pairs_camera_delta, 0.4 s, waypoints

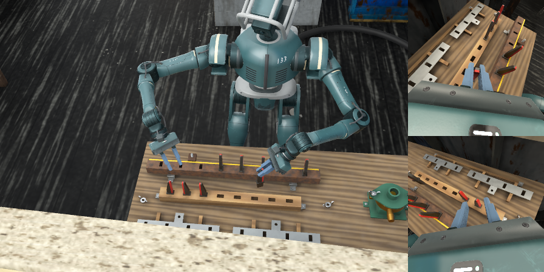R -118 116 1684, 43 89 15, -85 45 -28, 36. L 225 143 1662, -68 57 46, -21 -75 62, 12. Base. Camera 1589, -7 -62 -78

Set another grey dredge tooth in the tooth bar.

R: position x=+0 y=+0 z=+0 | L: position x=+47 y=-21 z=+11 rotation rx=-2.2 ry=-20.0 rz=-24.0 grip=-12 | base forward=+0 left=+0 turn_left=+0.0
